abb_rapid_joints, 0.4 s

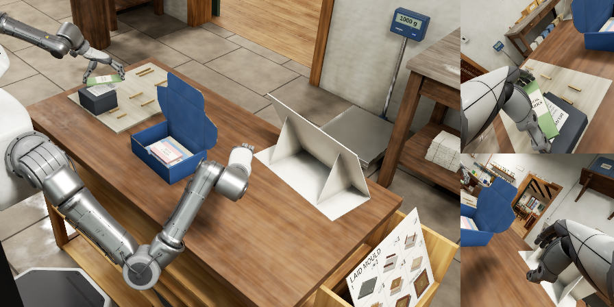R joints 11 48 38 113 86 -80 -22, 562 -510 191, 47 29 -84, 71 44 55, 64, tips 12 11 134, 25 91 136, 6 91 136, -12 91 131. L joints 86 86 -93 125 73 -38 42, 609 290 130, -3 -6 -100, -90 44 0, 104, tips 7 25 126, 25 -126 127, 7 -126 128, -11 -125 126. Torso joints 677. Base. Camera -332 -1278 1189, 58 52 -63, 70 -72 5
T_ROB_R: MoveAbsJ [11.2,47.6,37.9,112.9,86.5,-79.8,-21.7], vmax, fine, tool0;
T_ROB_R: g_MoveTo 64.1;
T_ROB_R: Set_thumb [12.0,10.7,134.0];
T_ROB_R: Set_index [24.7,91.1,135.5];
T_ROB_R: Set_middle [6.0,90.9,135.6];
T_ROB_R: Set_ring [-11.6,91.2,131.0];
T_ROB_L: MoveAbsJ [86.2,86.4,-93.3,124.6,72.9,-37.9,41.9], vmax, fine, tool0;
T_ROB_L: g_MoveTo 103.7;
T_ROB_L: Set_thumb [7.0,24.7,125.7];
T_ROB_L: Set_index [25.1,-125.6,127.3];
T_ROB_L: Set_middle [6.7,-126.0,128.5];
T_ROB_L: Set_ring [-11.3,-125.1,125.6];
Set_torso [676.7];
Set_base [0.0,0.0,0.0];

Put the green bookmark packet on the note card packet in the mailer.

T_ROB_R: Set_thumb [11.8,10.6,134.0];
T_ROB_R: Set_index [24.7,90.4,135.5];
T_ROB_R: Set_middle [6.0,91.0,135.6];
T_ROB_R: Set_ring [-11.6,91.4,131.0];
T_ROB_L: MoveAbsJ [88.3,76.4,-90.9,128.2,77.2,-37.1,33.5], vmax, fine, tool0;
T_ROB_L: Set_thumb [2.0,22.0,124.6];
T_ROB_L: Set_index [24.0,-107.2,133.2];
T_ROB_L: Set_middle [7.3,-115.9,131.3];
T_ROB_L: Set_ring [-10.9,-109.6,130.6];
Set_base [0.0,0.1,0.0];
